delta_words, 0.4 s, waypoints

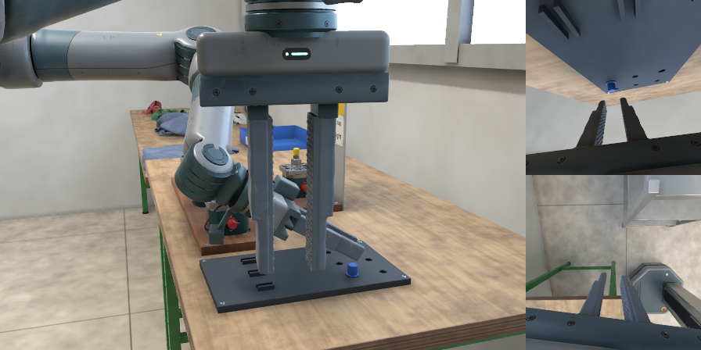R 20 156 365, 0 100 1, -99 0 -11, 28. L 135 305 740, 86 50 10, -12 0 99, 28. Base. Camera 368, 0 25 97, 100 1 0

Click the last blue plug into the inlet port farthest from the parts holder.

R right 0 tipaway 0 L right 1 down 30 away 1 tipaway 0 B500500500
